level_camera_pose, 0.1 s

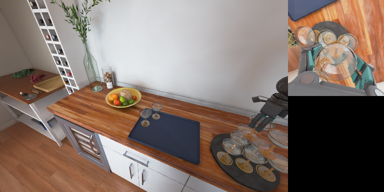R 610 455 408, 0 100 1, 88 0 47, 87. Base. Camera 696, 0 56 83, 100 0 0
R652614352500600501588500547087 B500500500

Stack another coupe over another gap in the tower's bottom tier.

R652615352500600501588500547078
